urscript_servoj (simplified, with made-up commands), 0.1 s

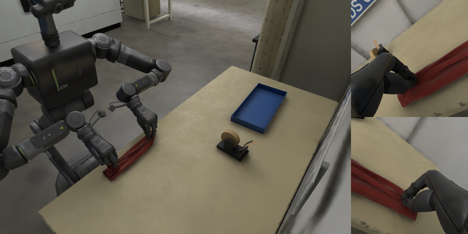R joints 62 42 -76 129 11 -85 81, 476 -109 836, 31 5 -95, 95 0 31, 0, tips 15 39 126, 24 48 125, 7 52 126, -10 43 56, -22 42 51. L joints 62 40 -76 128 10 -87 81, 477 95 836, 31 -6 -95, -95 0 -31, 0, tips 16 -42 125, 24 -48 125, 6 -49 127, -10 -43 56, -22 -42 51. Torso joints 223. Base. Camera 1045 -429 1592, -48 60 -64, 78 63 0
right: servoj([1.0901, 0.7416, -1.3327, 2.2490, 0.1909, -1.4849, 1.4189])
right: rq_move(255)
right: set_thumb([0.015, 0.039, 0.126])
right: set_index([0.024, 0.048, 0.125])
right: set_middle([0.007, 0.052, 0.126])
right: set_ring([-0.010, 0.043, 0.056])
right: set_little([-0.022, 0.042, 0.051])
left: servoj([1.0788, 0.6933, -1.3259, 2.2331, 0.1746, -1.5113, 1.4124])
left: rq_move(255)
left: set_thumb([0.016, -0.042, 0.125])
left: set_index([0.024, -0.048, 0.125])
left: set_middle([0.006, -0.049, 0.127])
left: set_ring([-0.010, -0.043, 0.056])
left: set_little([-0.022, -0.042, 0.051])
set_torso([0.223])
set_base([0.000, 0.000, 0.0000])

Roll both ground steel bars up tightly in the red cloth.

right: servoj([1.0940, 0.7415, -1.3279, 2.2214, 0.1953, -1.4652, 1.4068])
right: rq_move(253)
right: set_thumb([0.016, 0.058, 0.119])
right: set_index([0.022, 0.041, 0.122])
right: set_middle([0.006, 0.044, 0.122])
right: set_little([-0.021, 0.042, 0.051])
left: servoj([1.0823, 0.6926, -1.3212, 2.2070, 0.1782, -1.4928, 1.4016])
left: set_thumb([0.016, -0.059, 0.119])
left: set_index([0.021, -0.042, 0.123])
left: set_middle([0.006, -0.040, 0.122])
